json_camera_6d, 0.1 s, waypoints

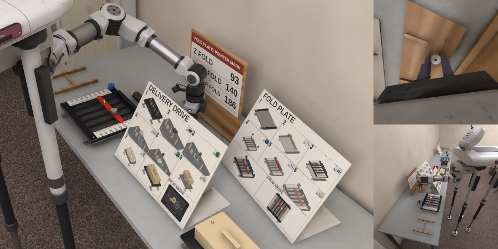R 25 1 1828, -3 79 61, 35 -56 75, 25. Base. Camera 1909, 3 -80 -60
{"arm": {"position": [0.025, 0.001, 1.828], "rotation": [-0.937, -0.237, 0.257, 0.348, -0.559, 0.753], "gripper": 0.025}, "base": [0.000, 0.000, 0.000]}

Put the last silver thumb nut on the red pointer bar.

{"arm": {"position": [0.025, 0.000, 1.828], "rotation": [-0.937, -0.237, 0.258, 0.348, -0.559, 0.752], "gripper": 0.000}, "base": [0.000, 0.000, 0.000]}
